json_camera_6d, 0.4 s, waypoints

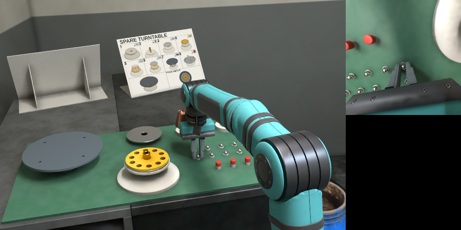R 85 135 1346, 5 91 41, -98 12 -15, 14. Camera 701, -5 -91 -41
{"arm": {"position": [0.085, 0.135, 1.346], "rotation": [0.184, 0.390, -0.902, -0.982, 0.120, -0.149], "gripper": 0.014}}

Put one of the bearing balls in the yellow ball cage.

{"arm": {"position": [0.082, 0.118, 1.337], "rotation": [0.184, 0.392, -0.901, -0.982, 0.120, -0.148], "gripper": 0.000}}
